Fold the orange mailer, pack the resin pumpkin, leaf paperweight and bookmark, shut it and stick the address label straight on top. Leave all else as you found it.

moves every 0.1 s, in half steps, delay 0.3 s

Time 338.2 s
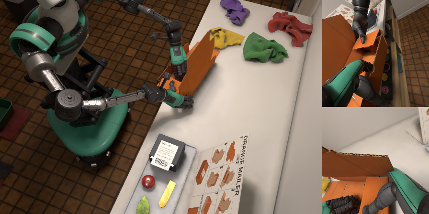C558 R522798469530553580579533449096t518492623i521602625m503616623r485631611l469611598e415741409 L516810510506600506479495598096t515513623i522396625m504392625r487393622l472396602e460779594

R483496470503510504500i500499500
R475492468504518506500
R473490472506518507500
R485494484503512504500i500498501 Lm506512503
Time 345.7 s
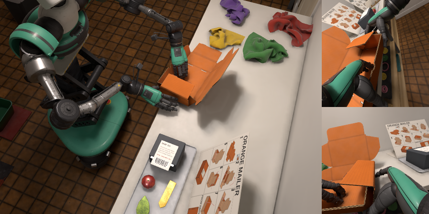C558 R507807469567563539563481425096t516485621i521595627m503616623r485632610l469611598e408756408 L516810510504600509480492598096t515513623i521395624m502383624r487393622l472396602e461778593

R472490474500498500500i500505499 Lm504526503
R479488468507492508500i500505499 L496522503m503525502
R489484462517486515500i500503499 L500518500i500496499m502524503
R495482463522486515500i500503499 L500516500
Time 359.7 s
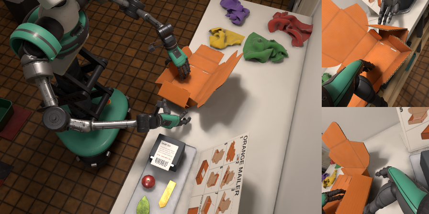C558 R514795443518542589587535466096t516492624i521602626m504630619r486609621l467593608e399762406 L515806505495599511430489570096t515513623i521394624m504394625r487393622l472396602e460781587

Rr502483501l503486501
Rr502484499l505486500
Rr502484498l505487499
Rr502486498l506487498
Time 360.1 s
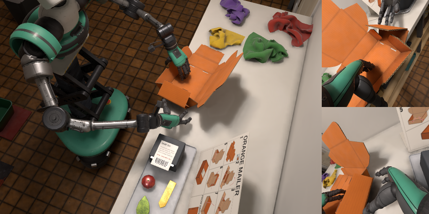C558 R514795443518542589587535466096t516488623i521602626m504632619r483587625l467573612e399762406 L515806505495599511430489570096t515513623i521394624m504394625r487393622l472396602e460781587

Rr502488499l505489497
Rr502489499l504492497
Rr502489498l502495498
Rr501493498l502496497
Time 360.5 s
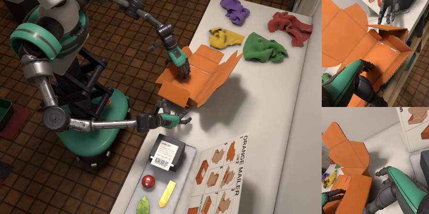C558 R514795443518542589587535466096t516488623i521602626m504632619r486567623l474556611e399762406 L515806505495599511430489570096t515513623i521394624m504394625r488393622l472396602e460781587

Rl501496498 L500504500
Rr500499500l501497498 L497514501
Rl501496497 L497522501502500501500
L496526503
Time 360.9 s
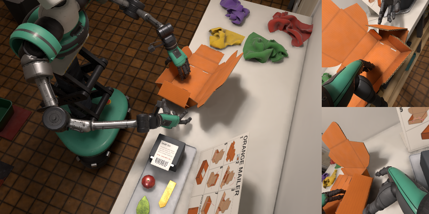C558 R514795443518542589587535466096t516488623i521602626m504632619r488555622l477548607e399762406 L515806505495599511430489570096t515513623i521394624m504394625r487393622l472396602e460781587

Rl501498497 L499526502502500501500
Rl501498497 L496532505
Rl502497497 L497536505m500499501
Rl502497496 L497534505506500507500
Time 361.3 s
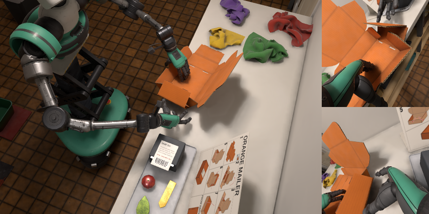C558 R514795443518542589587535466096t516488623i521602626m504632619r488555622l478543604e399762406 L515809505496599511430490570096t515513623i521394624m504394625r487393622l472396602e459782588

Rl501497496 Lm500500502
hold
Rl500498497 Lm501500503
Rl500498496 Lm501499503
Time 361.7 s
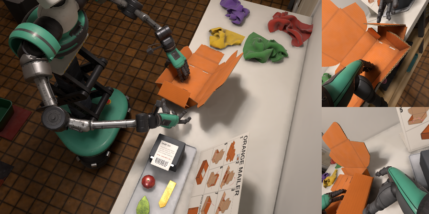C558 R514795443518542589587535466096t516488623i521602626m504632619r488555622l481540599e399762406 L515810505499600509430493571096t515513623i521394624m504394623r487393622l472396602e458783589

Lm501500503
Rl501498496 L498532504t500492502i500506502m501505503r500503500l500501501
Rl501498496 L501532503t500487502i500512502m500511502r500508500l500506503
Rl501499496 L502532501t500485501i500514501m500514501r500512500l500508504
Rl501499496 L502532501t500501500i500511500m500514501r500510499
Rl501499496 L501532503t500490502i500505502m501505502r500504499
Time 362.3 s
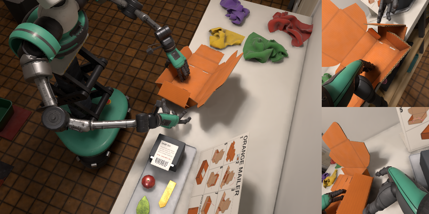C558 R514795443518542589587535466096t516488623i521602625m504632619r488555622l481536592e399762406 L515810505499600508429494571096t515509624i521397625m504396624r488395622l472397603e458783589

Rl501499496 L501532503512500512500t501474501i500512503m501507501
Rl500500496 L501532503t502456497i500520503m501510501r500499500
Rl500500497 L504534500
L504534500t502474492i500529498m500516499r500503500l501502501
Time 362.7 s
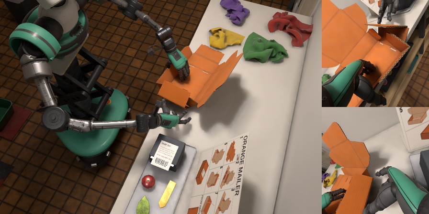C558 R514795443518542589587535466096t516488623i521602625m504632619r488555622l482534587e399762406 L516810504499600508430494571083t515500625i521403626m503402625r488406621l472404607e459783588

L504536502t501487494i500528496m500516498r500509500l501507503
L501536503512500512500t500499498i501523497m500511499r500514500l501513502
L500534504t500503500i501519499r500516500l500516501
L500532504t499506501i501512500m500499501r500512500l500512500
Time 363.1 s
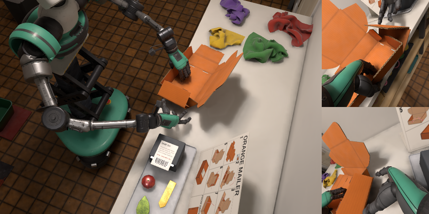C558 R514795443518542589587535466096t516488623i521602625m504632619r488555622l482534583e399762406 L517809502498600508430493571035t516464622i520409626m504418625r488407621l472405607e460782586

Li501512500m500501500r500510500l500509500
Lt499504501i500509500l500505500
Lt499504501m500500501
Lt499504501i500507501m500499501
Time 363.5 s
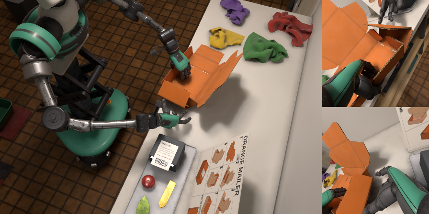C558 R514795443518542589587535466096t516488623i521602625m504632619r488555622l482534583e399762406 L518810501497600509430491571034t516471622i520418625m504425625r488425621l473423609e460782584

Lt500504501
L496532509514500513500i501506501
L497532507516500518500t500502500
L498532508517500521500
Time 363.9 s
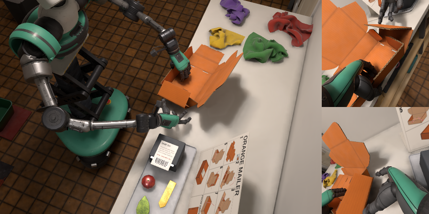C558 R514795443518542589587535466096t516488623i521602625m504632619r488555622l482534583e399762406 L518810501496600509430491571039t515476624i520418625m504425625r488429621l473427609e461782584

L498532508519500522500m500499500
L497534507519500522500
L496534509518500519500t500500501
L493534510517502517500
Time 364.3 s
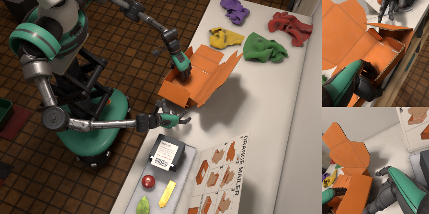C558 R514795443518542589587535466096t516488623i521602625m504632619r488555622l482534583e399762406 L518809501490599512431484570043t515479624i520418625m504425625r488429621l473427609e462780581

L493536510514502513500
hold
hold
R517500501503504508500
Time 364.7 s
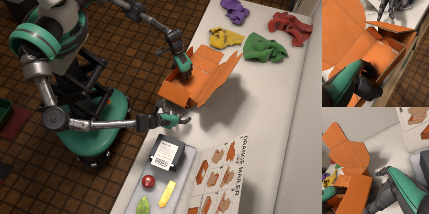C558 R514795443518542589587535466096t516488623i521602625m504632619r488555622l482534583e399762406 L519808501484597517432477570044t515481625i521418625m504424625r488429621l473427609e465778577

R531500504508508515500
R540500505511508518500
R540500505511508518500
R538498504509510518500
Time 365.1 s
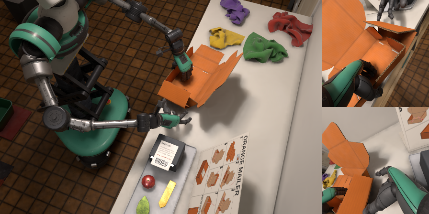C558 R515794443518541589585538465096t516488623i521602625m504632619r488555622l482534583e400762406 L519808501484597517432477570044t515481625i521419625m504424625r488429621l473427609e465778577

R538500504508508517500
R531500510508502512500
R525502518506496505500
R519502520505492503500
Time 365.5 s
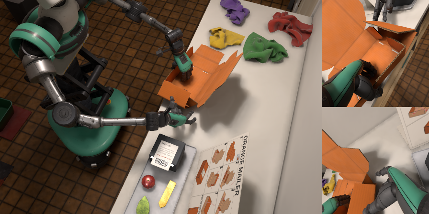C558 R523794444519536591578551463096t516488623i521602625m504632619r488555622l482534583e408761411 L519808501484597517432477570044t515481625i521419625m504424625r488429621l473427609e465778577

R519502522505490503500
R520504523506490501500r499503501
R521504525506490501500r499505502
R521502521506490501500r499505502
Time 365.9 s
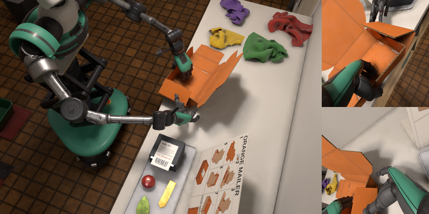C558 R527793447514533593576556469096t516488623i521602625m504632619r488552620l482534583e415760416 L519808501484597517432477570044t515481625i521419625m504424625r488429621l473427609e465778577

R517502521504492502500r499504501
R507502519r500502500
R497502516498500499500r501499499
R489504515498502499500i500505498r501496499
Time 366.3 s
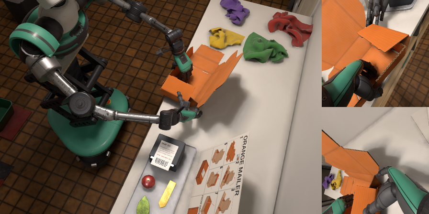C558 R530794451507529596578558477096t516488623i521602625m504632619r487557622l482534583e423760422 L519808501484597517432477570044t515481625i521419625m504424625r488429621l473427609e465778577

R487504514498502499500i501507497r501493499 L490536511
R487504514498504499500i501507497r501493499
R487504514498504499500i501507497r501495499
R486504516498502499500i500507497r500499500
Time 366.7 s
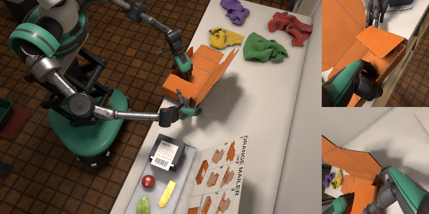C558 R529794455507530595578557476096t516488623i521604625m504632619r488555621l482534583e422760422 L519808501484597517432477570044t515481625i521419625m504424625r488429621l473427609e465778577

R487504514498502499500i499507497r499505501
R493502510i498504498r498510502
Ri498498500
Ri498490504r499510501
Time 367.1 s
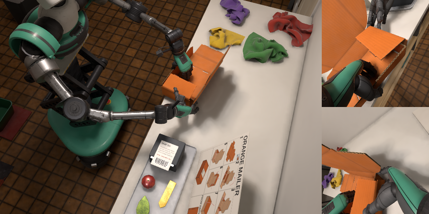C558 R525794457509531595578556474096t516488623i522610623m504632619r488550620l482534583e417762418 L519808501483597517432477570044t515481625i521419625m504424625r488429621l473427609e465778577

Ri499491504r499507501
Ri500493503r500503501
Rr501496501
Rr502493501
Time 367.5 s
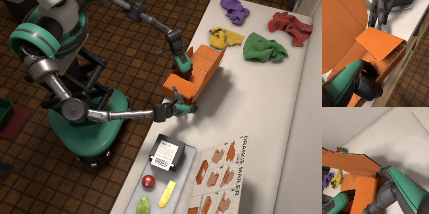C558 R525794458510531594578556473096t516488623i520609623m504632619r487560622l482534583e415763417 L519808501483597517432476570044t515481625i521419625m504424625r488429621l473427609e465778577

Rr501494500
Rr500499500
R502502505498502499500r500502501
R501504507495504497500
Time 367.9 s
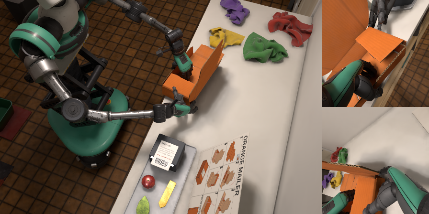C558 R525794458510531594578556473096t516488623i520605624m504632619r488557623l482534583e415763417 L519808501483597517432476570044t515481625i521419625m504424625r488429621l473427609e465778577

R498506508493506497500r500502502
R498506510495506496500e487494485
R499504511495506496500r500502501e489494486
R500504509495506497500r500502501
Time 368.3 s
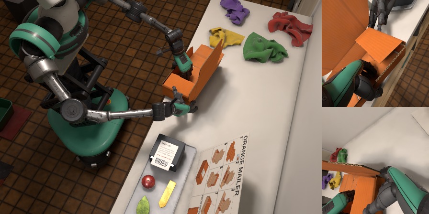C558 R525794458512534593579554470096t516488623i520605624m504632619r488556623l482534583e414762416 L519808501483597517432476570044t515481625i521419625m504424625r488429621l473427609e465778577

R499504511495504497500r500503501
R499506511493504497500
R499508513494504495500r500504501
R500508513493504492500i499498501
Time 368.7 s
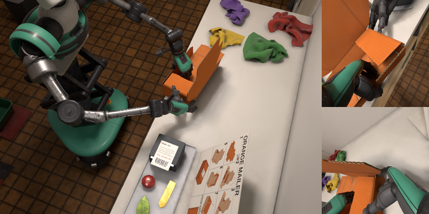C558 R524795459518537591579551464096t516488623i521605624m504632619r488557624l482534583e412761413 L519808501483597517432476569044t515481625i520419625m504424625r488429621l473427609e465778577

R501510512493504492500r499505502
R501510512493502492500i499497501r499506502
R501508512495502496500i499497501r499507503
Ri499496501
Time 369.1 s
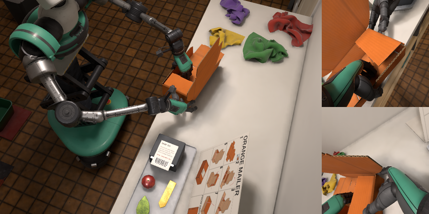C558 R524796460522541588580544459096t516488623i521606624m504632619r488556623l482534583e410761412 L519808501483597517432476569044t515481625i520419625m504424625r488429621l473427609e465778577

Rr499508503
Ri499495501
hold
Ri499495502r499509503
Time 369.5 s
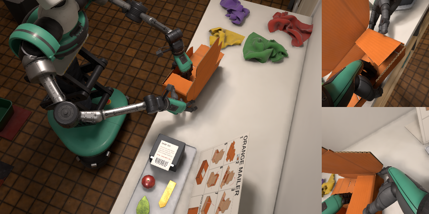C558 R523796460525544587580541457096t516488623i521605624m504632619r488556624l482534583e409760411 L519808501483597517432476569044t515481625i520419625m504424625r488429621l473427609e465778577

R505506509500500500500
R502506510495498502500
R502506510492498503500i499494502
R503506512491498505500
R504508511491498505500i499496501r500507502
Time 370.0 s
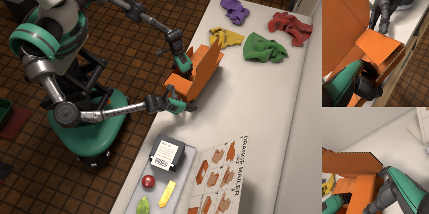C558 R523796461525544586580541456096t516488623i521605624m504632619r488556624l482534583e409760411 L519808501483597517432476569044t515481625i520419625m504424625r488429621l473427609e465778577

R502510510493498501500
R502514510495500497500
R499516511495500496500
R499518511495498496500
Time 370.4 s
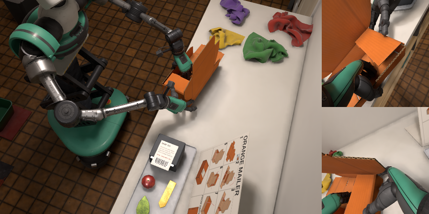C558 R523797461523550583580539454096t516488623i520603625m504632619r488559625l482534583e410759411 L519808501483597517432476569044t515481625i520419625m504424625r488429621l473427609e465778577

R499522511497498496500t498501500
R499522511497498496500t495502500r500504501
R499524511495498496500t492505500
R499526511495498496500t489507501
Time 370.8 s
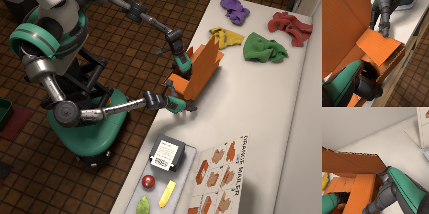C558 R523798461525553581581534453096t518487623i521602625m504632619r488561625l482534583e410759410 L519808501483597517432476569044t515481625i520419625m504424625r488429621l473427609e465778577

Rt486507501i498498500
Rt486507501i499502499r500492498
hold
hold
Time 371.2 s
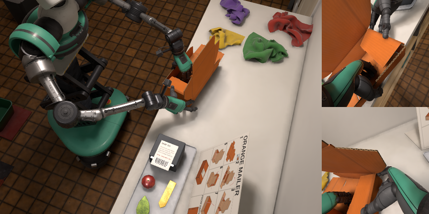C558 R523799461527554580583530452096t522486622i521602626m504632619r488561625l482534583e409759410 L519808501483597517432476569044t515481625i520419625m504424625r488429621l473427609e465778577

Rt493502501i499497501r500498500
Rt494503500r500501501
Rt495506501r500503501
R501520507t493506501
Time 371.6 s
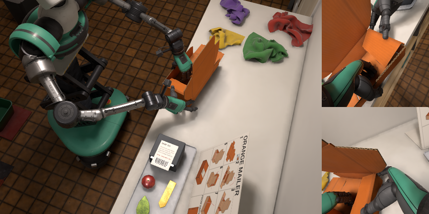C558 R523799461527553580582530452096t522486623i520603625m504632619r488554623l482534583e409760410 L519808501483597517432476569044t515481625i520419625m504424625r488429621l473427609e465778577

R501522507t491506502
R502524505t488506502
R504528506
L493532510509500509500
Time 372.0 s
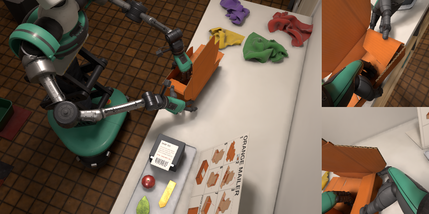C558 R523799461526553580583530453096t524486622i521603625m504632619r488554624l482534583e409760410 L519808501484597517432476569044t515481625i520419625m504424625r488429621l473427609e465778577

R502526505t489503501 L494524508507500508500
Rt486506502 L497516505
Rt484509502 L498508504506502505500
Rt480513502 L500502500504502502500
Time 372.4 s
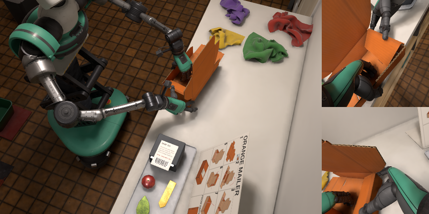C558 R523800461526553581583531453096t526485622i520602626m504632619r488554623l482534583e409760411 L519808501483597517432476569044t515480625i520418625m504424625r488429621l473427609e465778577

Rt479515502 L503492499500500500500
Rt478510500 L504480495
Rt477508500 L503472493t499506500i500497500m500497500r500491500l500492500
L502476492t499513499i500491500m500491500r500486500l500485500
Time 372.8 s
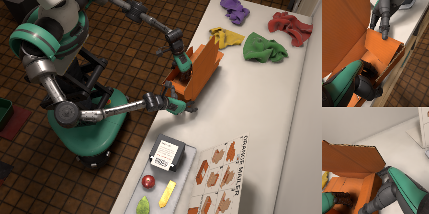C558 R523800461526553581583531453096t526484622i520601626m504632619r488554623l482534583e409760411 L518808501483597518432475569041t515480625i521423626m504424625r488429621l473427609e465778577

Lt500519499i500487500m500487500r500483500l500483499
Rt494504502 Lt500516499
Rt500507503 Lt500505500
R502500501500500500500t502510503 L500500500t500498500
